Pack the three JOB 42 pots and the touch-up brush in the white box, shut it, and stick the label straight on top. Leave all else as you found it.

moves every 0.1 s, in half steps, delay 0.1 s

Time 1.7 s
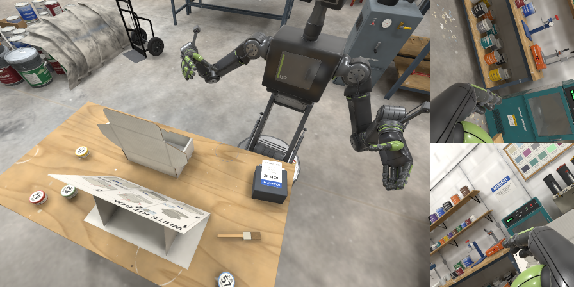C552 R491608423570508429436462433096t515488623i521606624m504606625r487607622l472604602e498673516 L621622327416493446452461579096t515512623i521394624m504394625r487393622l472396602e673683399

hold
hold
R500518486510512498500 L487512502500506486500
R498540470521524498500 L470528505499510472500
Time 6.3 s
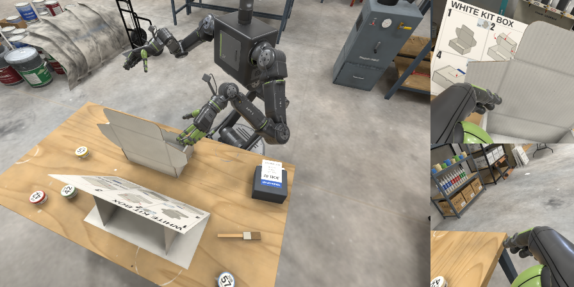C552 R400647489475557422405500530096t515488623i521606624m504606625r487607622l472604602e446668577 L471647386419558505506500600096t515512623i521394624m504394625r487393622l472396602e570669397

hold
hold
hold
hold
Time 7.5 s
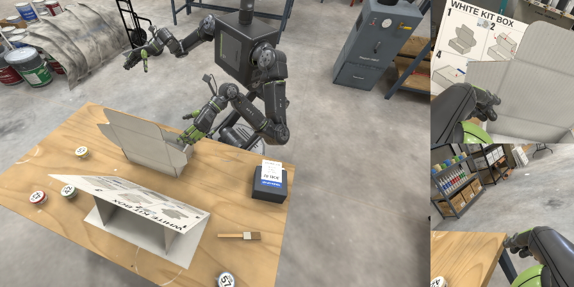C552 R400647488475557422405500530096t515488623i521606624m504606625r487607622l472604602e446668578 L472647385418558505506500600086t515512623i518395624m504428618r488418621l473408608e569670397

Lm501509473r501515460l502526455
Lm500501490r501502482l501504472
Lm500500497l500499493
L504498498t500496501i500505501r500500498l501500496
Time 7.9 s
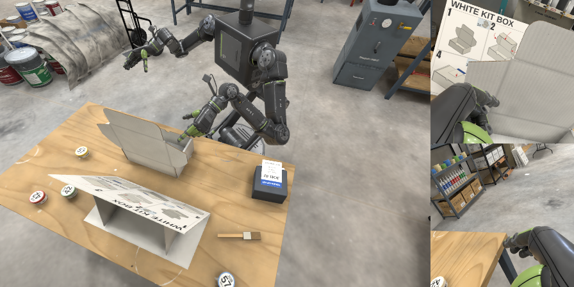C552 R400647488475557422405500530096t515488623i521606624m504606625r487607622l472604602e446668578 L472647385418558505506500600071t515512623i515396624m506456575r490460568l478461563e569669397

L518504478500500497500t500488501i500512501
L535512454500498492500t500486501i500512500
L549516436500498489500t500487500i500508499
L557518427500498489500t500488500i500509499
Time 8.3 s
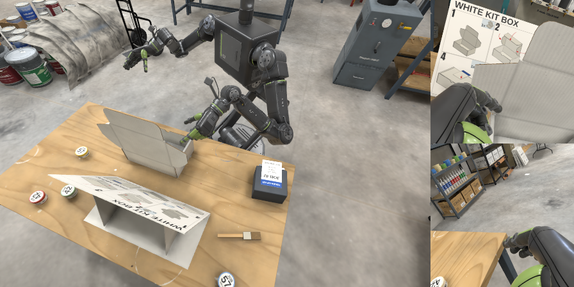C552 R400647489475557422405500530096t515488623i521606624m504606625r487607622l472604602e446668578 L475649380420560504506500600054t515501624i515408626m506456574r490460566l479461560e574668397

L560520424500498489500t500487500i500512500
L560520424501498487500t500487500i500513500
L557520425500498486500t500489500i500510500e552470500
L557520425498498487500t500494499i500508499m500500499r500500499e542472501
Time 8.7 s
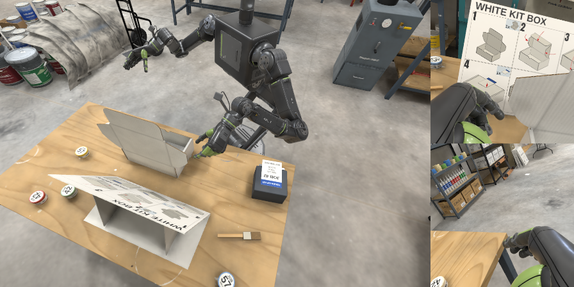C552 R401647488475557422405500530096t515488623i521606624m504606625r487607622l472604602e447668578 L488654363426567504505499600031t515485624i515422625m506456574r490460566l479461559e588663397

L555518423498496487500t500501500i500503500m500501500e534476502
L555518423500496486500t500499500i500503500
L554520422500498486500t501485497i502516497m500500498r500500498l500500498
L554520422500498486500t500496500i500504500m500499500r500500501l500499500
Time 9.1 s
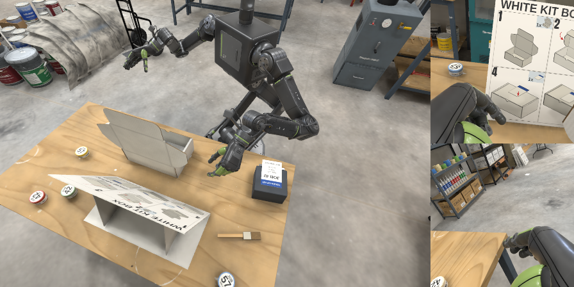C552 R401647488475557422405500530096t515488623i521606624m504606625r487607622l472604602e447668578 L502659343434575502503499600021t515480624i516430625m506457574r490460566l479461559e597656396

L553518420500496486500t500502501i499495501r500500501l500500501
L553516420500496486500
L551516422500498486500
L550518421498498484500
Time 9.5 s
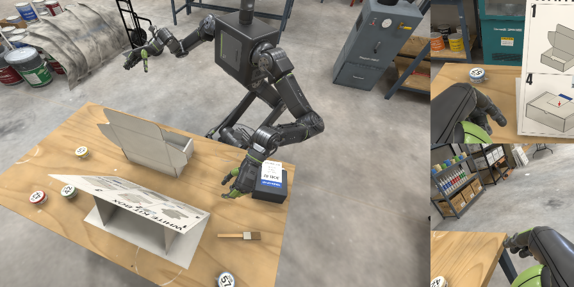C552 R401647488475557422405500530096t515488623i521606624m504606625r487607622l472604602e447668578 L512664327442581502501499600019t515477624i515430625m506456574r490460566l479461560e598651395

L551516419498496484500
L550514421498496484500
L544514429498496487500
L538512439498496490500
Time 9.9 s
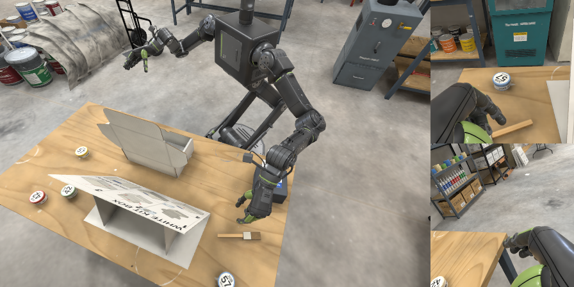C552 R401647488475557422405500530096t515488623i521606624m504606625r487607622l472604602e447668578 L524668309451587501500499600021t515478625i515428625m506456574r490460566l478461560e595646390

L521506465498498493500
L507500490
hold
hold
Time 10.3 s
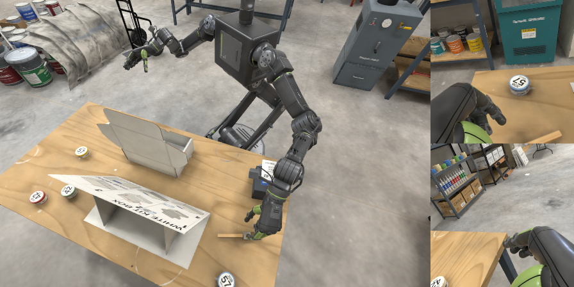C552 R401647488475557422405500530096t515488623i521606624m504606625r487607622l472604602e447668578 L529671300456590500499500600021t515478625i515428625m506456574r490460566l478461560e590644388

hold
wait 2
L499496504
hold
hold
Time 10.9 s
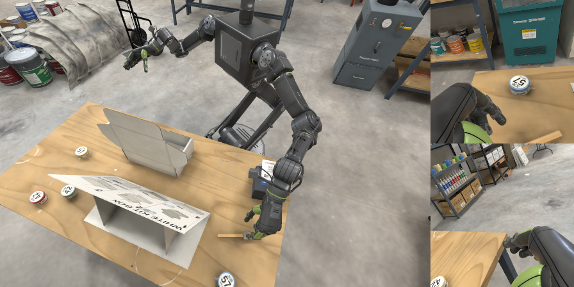C552 R401647488475557422405500530096t515488623i521606624m504606625r487607622l472604602e447668578 L529671300456590500499500600021t515478625i515428625m506456574r490460566l478461560e591645388

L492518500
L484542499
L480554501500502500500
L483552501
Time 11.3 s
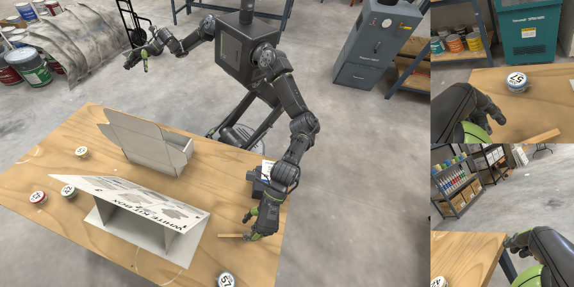C552 R401647488475557422405500530096t515488623i521606624m504606625r487607622l472604602e447668578 L527677300456590500499500600021t515478625i515428625m506456574r490460566l478461560e588648388

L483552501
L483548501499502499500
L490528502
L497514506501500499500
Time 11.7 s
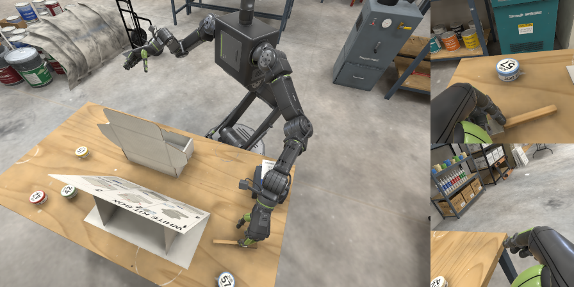C552 R401647488475557422405500530096t515488623i521606624m504606625r487607622l472604602e447668578 L523687300456590500500501600020t515478625i515430625m506456574r490460566l478461560e585652389

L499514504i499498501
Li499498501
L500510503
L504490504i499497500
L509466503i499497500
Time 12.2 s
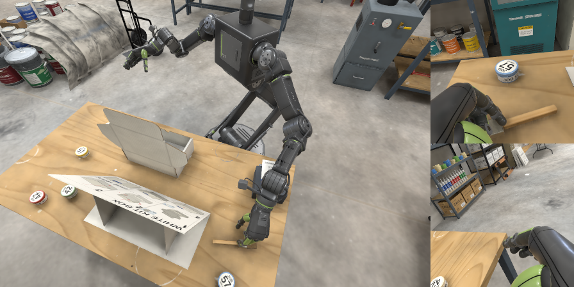C552 R401647489475557422405500530096t515488623i521606624m504606625r487607622l472604602e447668578 L523687300456590499500502600021t515478625i515429626m506456574r490460566l478461560e585652389

L515438492501502501500
L519426485500506500500i500501500
L522436477500508500500
L520454472500508500500
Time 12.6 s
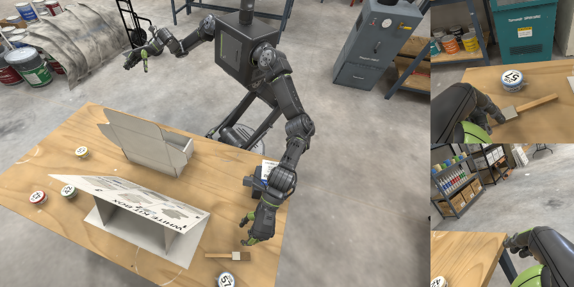C552 R401647488475557422405500530096t515488623i521606624m504606625r487607622l472604602e447668578 L526676298456590501502500600022t515478625i515427626m506456574r490460566l478461560e585647387

L511476483500506500500
L503492497
L500496503
hold
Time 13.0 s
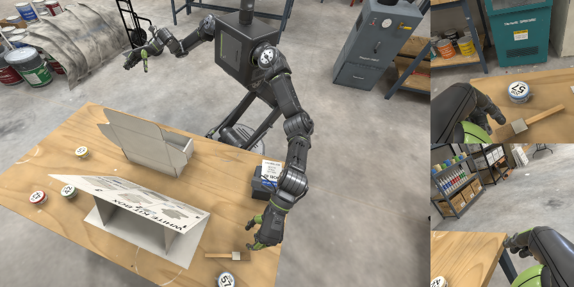C552 R401647488475557422405500530096t515488623i521606624m504606625r487607622l472604602e447668578 L528671294456590503507500600022t515478625i515428626m506456574r490460566l478461560e582643385

hold
hold
L484488529e526500508
L465480561500500503500
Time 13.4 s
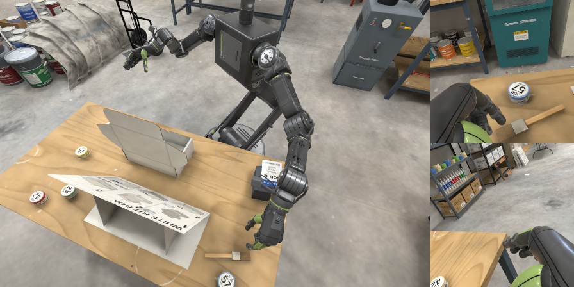C552 R401647488475557422405500530096t515488623i521606624m504606625r487607622l472604602e447668578 L528670294456590503507500600022t515478625i515428626m506456574r490460566l478461560e582643385

L455476581
L449474587500500503500
L448474588502500504500
L448472588
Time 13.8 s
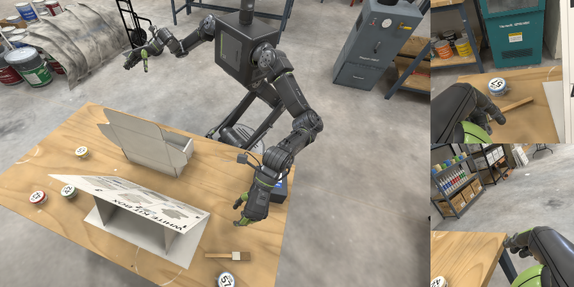C552 R401647488475557422405500530096t515488623i521606624m504606625r487607622l472604602e447668578 L518666312455589502506501600022t515478625i515428626m506456574r490460566l478461560e591644388

L449472589502502504500
L448474591
L446474590502500504500
L446472590502500507500
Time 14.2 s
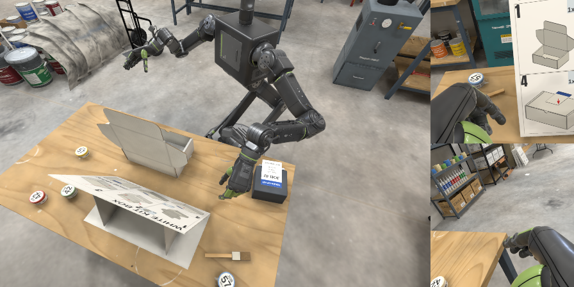C552 R401647488475557422405500530096t515488623i521606624m504606625r487607622l472604602e446668578 L505659333452588503506500600022t515478625i515428626m506456574r490460566l478461560e594645389

L448474588500502508500
L448476585502502510500
L446478587503500514500
L446478587502500518500
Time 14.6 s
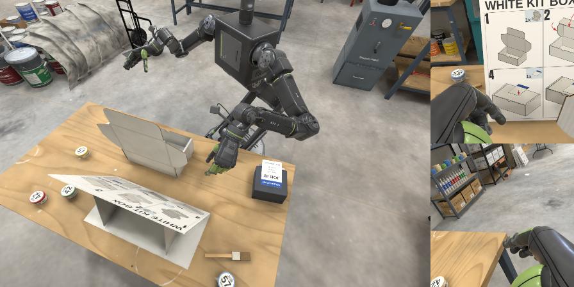C552 R401647488475557422405500530096t515488623i521606624m504606625r487607622l472604602e446668578 L495655350446584503506500600022t515478625i515428626m506456574r490460566l478461560e590648389

L446480587501500523500e469530504
L446482587501502525500
L445482585502502530500
L446484584503500532500
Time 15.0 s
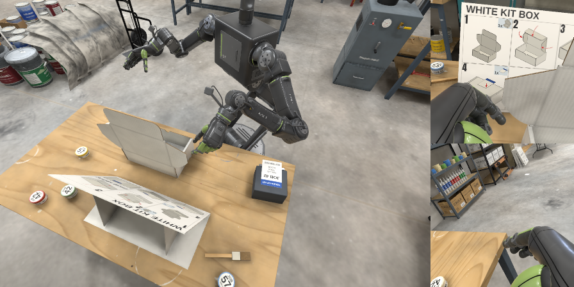C552 R400647488475557422405500530096t515488623i521606624m504606625r487607622l472604602e446668578 L482650369432573504506501600022t515478625i515428626m506456574r490460566l478461560e583656390

L450486577502500530500
L460488564502500524500
L477492536500500514500
L493496513
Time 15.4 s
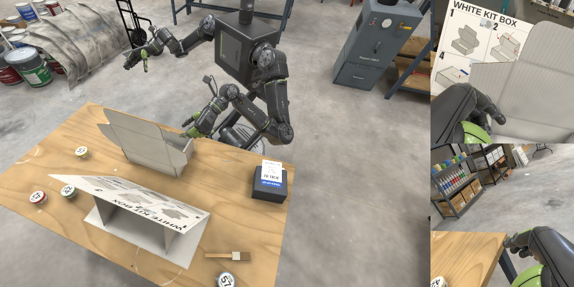C552 R400647488475557422405500530096t515488623i521606624m504606625r487607622l472604602e446668578 L472647384419558505505500600022t515478625i515428626m506456574r490460566l478461560e572666395

hold
hold
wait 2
L503500500
hold
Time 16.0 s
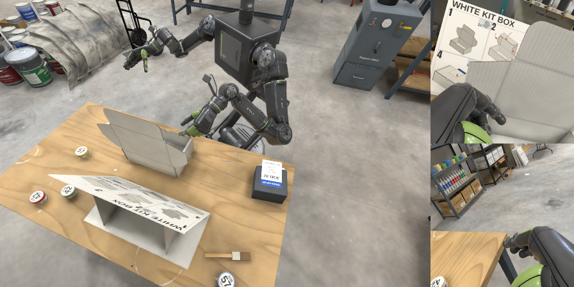C552 R400647488475557422405500530096t515488623i521606624m504606625r487607622l472604602e447668578 L472647385418557505506500600022t515478625i515428626m506456574r490460566l478461560e571667396

L503500500
hold
hold
hold
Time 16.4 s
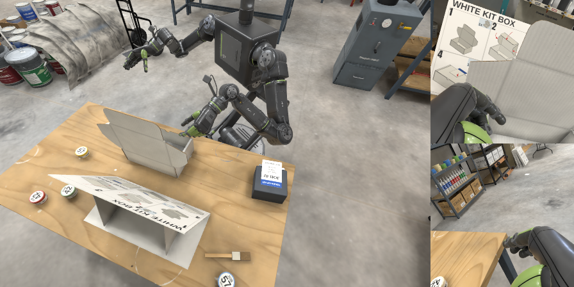C552 R400647488475557422405500530096t515488623i521606624m504606625r487607622l472604602e447668578 L472647384418557505506500600022t515478625i515428626m506456574r490460566l478461560e572667396

B498503500
B491510499
B482521499
B474531499
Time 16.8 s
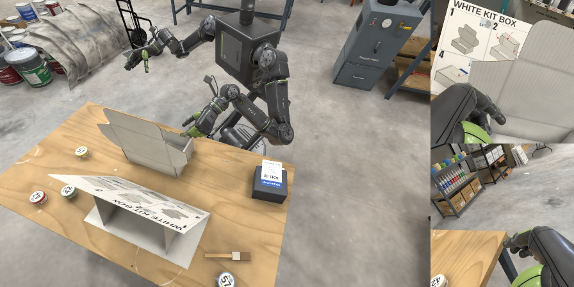C552 R405648488475557422405500530096t515488623i521606624m504606625r487607622l472604602e452668576 L476648384419558505506500600022t515478625i515428626m506456574r490460566l478461560e577667394

B467539499
B463543498
B462545498
B464543498
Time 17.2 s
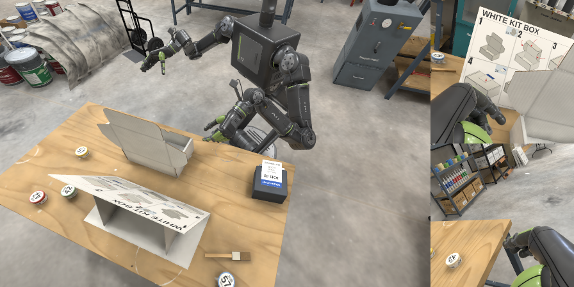C552 R430646481474557422405499531096t515488623i521606624m504606625r487607622l472604602e476668570 L501647377418557505506500600022t515478625i515428626m506456574r490460566l478461560e600667388

B467538498
B473531498
B481522499
B491511500
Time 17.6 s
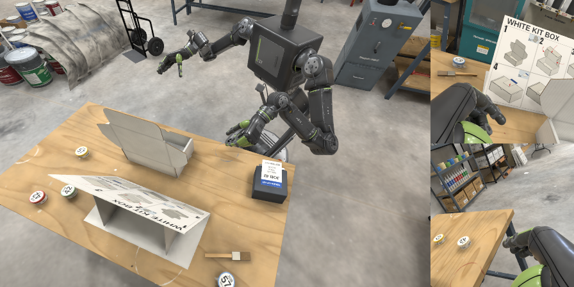C552 R448646477474557422405499531096t515488623i521606624m504606625r487607622l472604602e494668566 L519647372418557506507500600022t515478625i515428626m506456574r490460566l478461560e617667382

B497504499
B499503497
B497507494
B495511490
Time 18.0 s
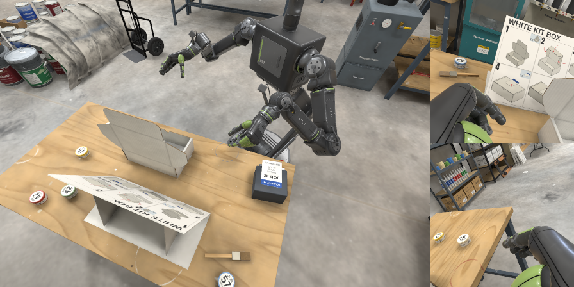C552 R448647478474557422405500532096t515488623i521606624m504606625r487607622l472604602e496668566 L518647373418558506507500600022t515478625i515428626m506456574r490460566l478461560e618667382

B493516487
B491520484
B489523481
B488526477
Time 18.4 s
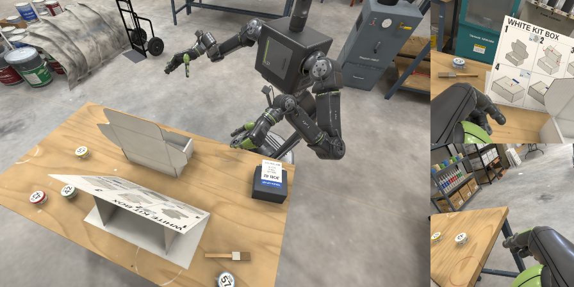C552 R455647479470557424407500536096t515488623i521606624m504606625r487607622l472604602e505668565 L520647371419557509512500599022t515478625i515428626m506456574r490460566l478461560e620667377

B486529475
B485533472
B484537469
B482540466
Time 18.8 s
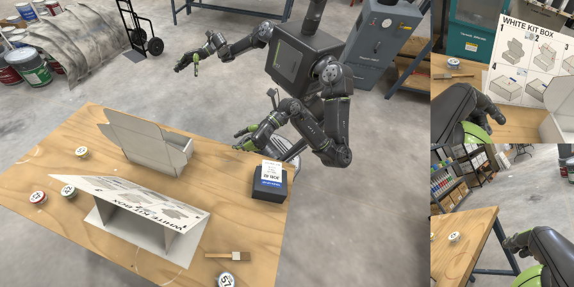C552 R467647482464557426410500544096t515488623i521606624m504606625r487607622l472604602e522668564 L523647369420558516520500598022t515478625i515428626m506456574r490460566l478461560e623667367

B481542464
B480545462
B479549459
B478552456
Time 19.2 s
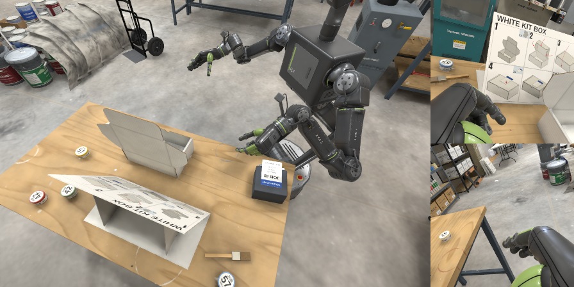C552 R484647485456557431416500553096t515488623i521606624m504606625r487607622l472604602e547668560 L526647366422558525531500595022t515478625i515428626m506456574r490460566l478461560e625667353

B477554454
B475556453
B475558451
B474560450
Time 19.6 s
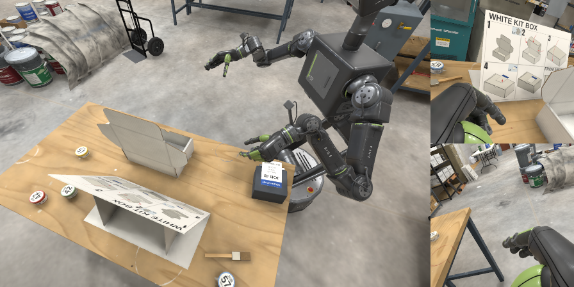C552 R508647484445557439425500566096t515488623i521606624m504606625r487607622l472604602e586668547 L531647360427557537546500589022t515478625i515428626m506456574r490460566l478461560e626667330

B473562448
B473563447
B473565446
B472566444
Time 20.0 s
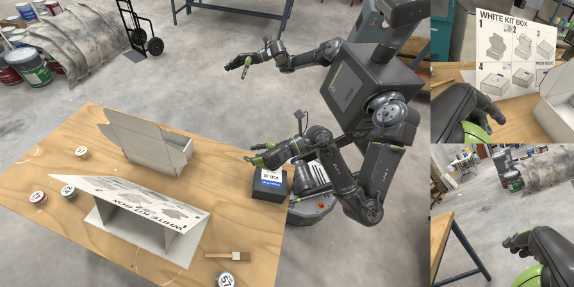C552 R529647481437557447435500576096t515488623i521606624m504606625r487607622l472604602e611668534 L534647355433557547558500582022t515478625i515428626m506456574r490460566l478461560e625667314

B472567443
B472568443
B471569443
B471569443
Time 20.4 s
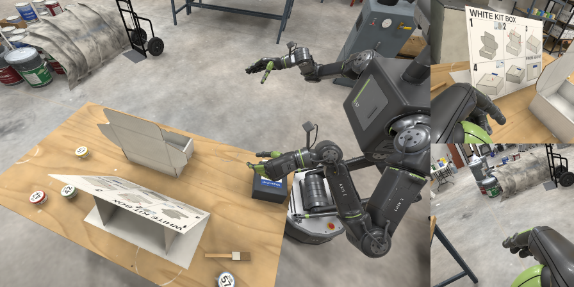C552 R554647473429557459450500587096t515488623i521606624m504606625r487607622l472604602e644668511 L537647348443557558571500570022t515478625i515428626m506456574r490460566l478461560e619667292

B471568443
B471568442
B472568442
B472568443
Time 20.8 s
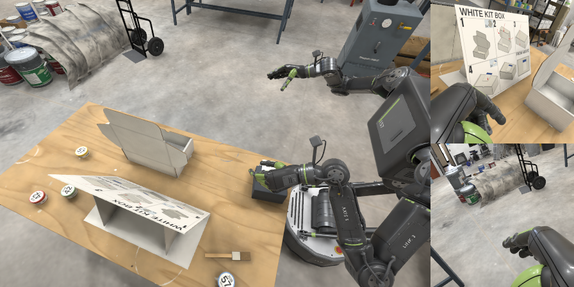C552 R580647458422557474468500595096t515488623i521606624m504606625r487607622l472604602e679668474 L539647339455557569584500554022t515478625i515428626m506456574r490460566l478461560e606667265

B472567445
B472566445
B473564446
B473562447
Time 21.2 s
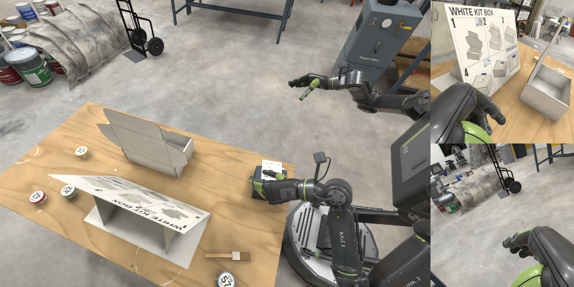C552 R600647442419557488485500599096t515488623i521606624m504606625r487607622l472604602e700668440 L538647331468557575592500539022t515478625i515428626m506456574r490460566l478461560e592667247

B474561449
B475560450
B475557452
B476555454
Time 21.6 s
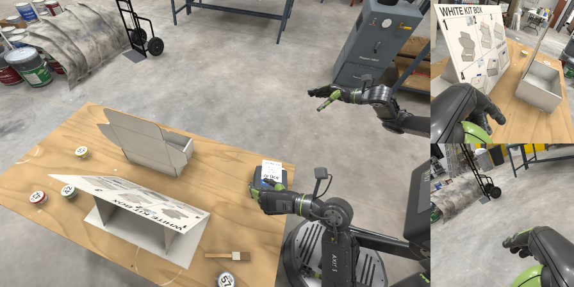C552 R613647426418557499498500600096t515488623i521606624m504606625r487607622l472604602e711668415 L537647326478557579596500526022t515478625i515428626m506456574r490460566l478461560e581667236

B477553456
B478550457
B479547460
B481544463
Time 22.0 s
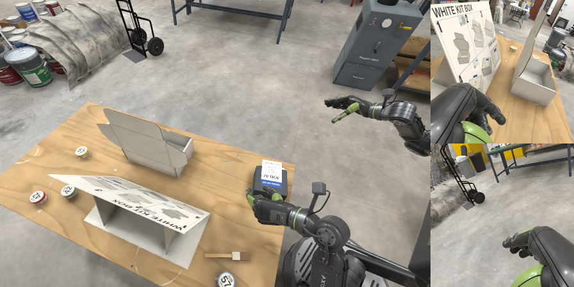C552 R624647409419557510512500599096t515488623i521606624m504606625r487607622l472604602e720668385 L536647320489557581599500513022t515478625i515428626m506456574r490460566l478461560e567667225

B482541465
B483538467
B484535470
L501498501 B486532473
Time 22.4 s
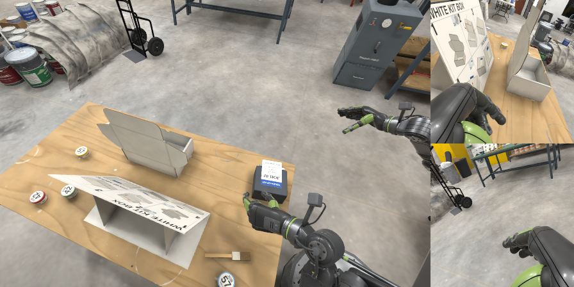C552 R631647396420557519522500597096t515488623i521606624m504606625r487607622l472604602e724668360 L534647316498557582600500503022t515478625i515428626m506456574r490460566l478461560e554667218

B487528476
B488525479
B490521483
B492517486
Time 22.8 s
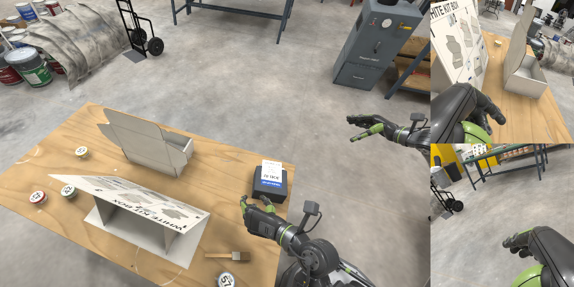C552 R635647386422557524529500596096t515488623i521606624m504606625r487607622l472604602e725668342 L532647313504557582600500495022t515478625i515428626m506456574r490460566l478461560e545667214

B494513488
B496510491
B497506495
hold
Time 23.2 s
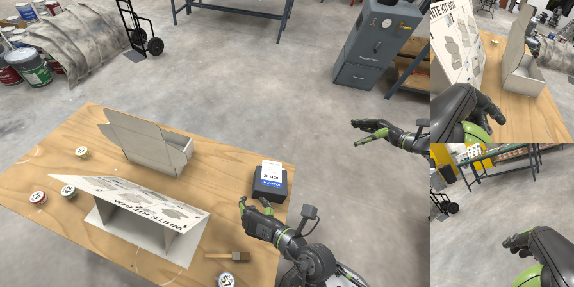C552 R637647381423557527532500595096t515488623i521606624m504606625r487607622l472604602e725668334 L531647312506557582600500492022t515478625i515428626m506456574r490460566l478461560e540667213

hold
hold
hold
hold
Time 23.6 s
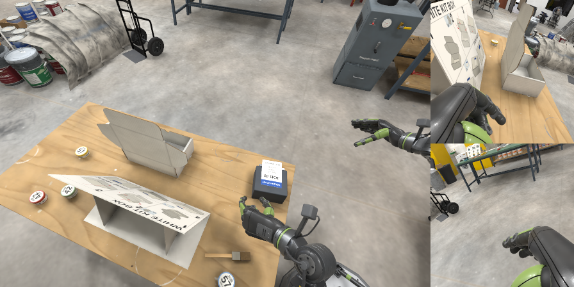C552 R637647381423557527533500595096t515488623i521606624m504606625r487607622l472604602e725668333 L531647312506557582600500492022t515478625i515428626m506456574r490460566l478461560e540667212

hold
L485514481497514503500
L470530461495530506500
L464534450495536506500
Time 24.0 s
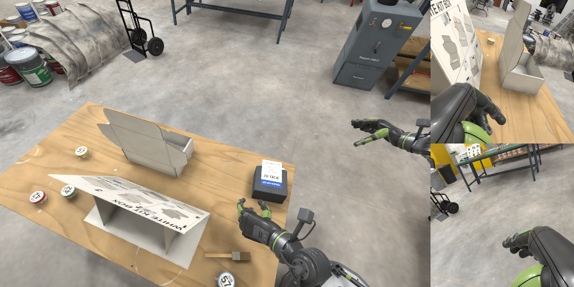C552 R637647381423557527532500595096t515488623i521606624m504606625r487607622l472604602e725668333 L529650310512559580599501485022t515478625i515428626m506456574r490460566l478461560e540666208

L464532450495536506500
L463532455493536507500
L466532457493536507500
L466532457496536507500
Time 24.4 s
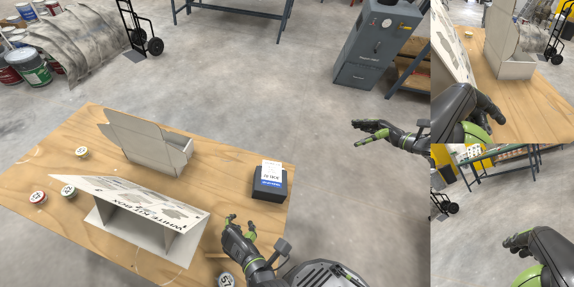C552 R637647381423557527532500595096t515488623i521606624m504606625r487607622l472604602e725668333 L522658299530564571590505458022t515478625i515428626m506456574r490460566l478461560e541655185

L466532457496534507500e505462466
L468530461493534507500e501482487
L469528466493536507500
L472524471493536507500
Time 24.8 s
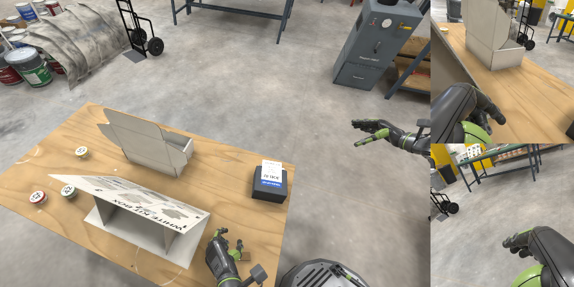C552 R637647381423557527532500595096t515488623i521606624m504606625r487607622l472604602e725668333 L515666290544569558576506435022t515478625i515428626m506456574r490460566l478461560e541646177

L475522477493536507500
L478516482493536507500
L481512485493536507500
L484508491495536509500
